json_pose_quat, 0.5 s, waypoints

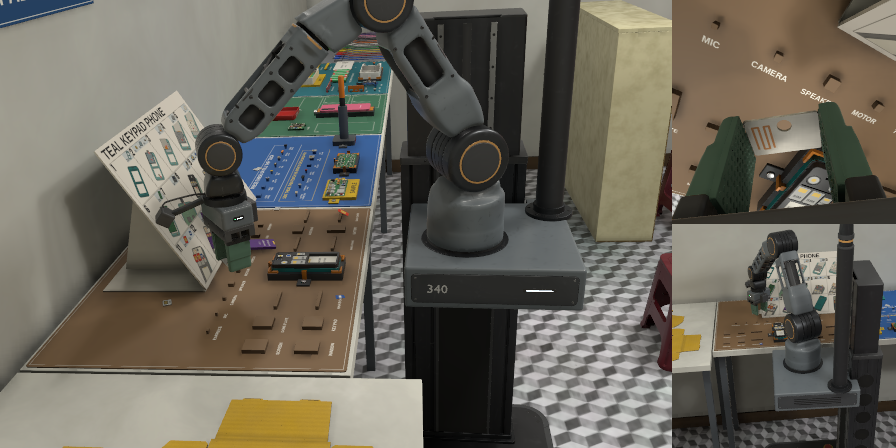R 229 -391 77, 1 0 -100, -76 -65 0, 44. Base. Camera 1191 -41 580, -90 -16 -41, -15 99 -6
{"arm": {"position": [0.229, -0.391, 0.077], "rotation": [0.000, -0.908, 0.420, -0.004], "gripper": 0.044}, "base": [0.000, 0.000, 0.000]}

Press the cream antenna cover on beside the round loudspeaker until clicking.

{"arm": {"position": [0.144, -0.328, 0.058], "rotation": [0.000, -0.727, 0.687, 0.000], "gripper": 0.041}, "base": [0.000, 0.000, 0.001]}
